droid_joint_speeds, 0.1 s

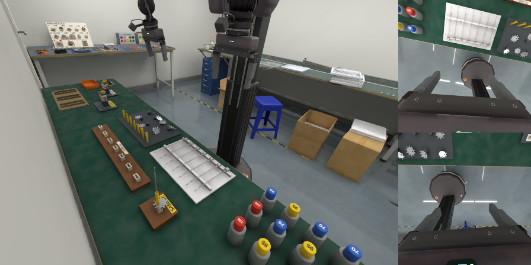R joints 107 58 -131 123 -69 4 -29, 320 -256 250, -21 0 -98, 0 -100 0, 110. L joints 100 56 -116 117 -72 -3 149, 406 239 272, 0 0 -100, 0 -100 0, 110. Torso joints 930. Base. Camera 881 541 430, -63 -55 -54, -69 73 6

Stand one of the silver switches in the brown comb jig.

[-0.01, -0.02, 0.01, -0.01, 0.00, 0.01, 0.01, 0.00, 0.00, 0.00, 0.00, -0.01, 0.01, 0.00, -0.02, 0.00, 0.000, 0.005, 0.011, 0.00]
